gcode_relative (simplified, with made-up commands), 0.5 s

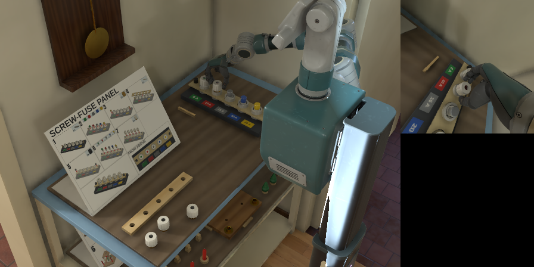R 592 -375 105, 0 0 -100, 100 1 0, 41, tips 15 19 125, 24 75 126, 6 75 125, -10 41 65, -21 38 59. Base. Camera -354 931 1309, 46 -58 -67, -79 -62 0

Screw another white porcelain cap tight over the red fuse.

G91 G1 X0.1 Y0.0 Z-0.6 A0.0 B-0.4 C32.4 S36.7
M100 (thumb) 0.6 3.7 0.0
M100 (index) 0.0 -3.6 0.0
M100 (middle) 0.0 -3.9 0.0
M100 (ring) 0.0 -1.0 0.5
M100 (little) -0.4 0.9 1.1
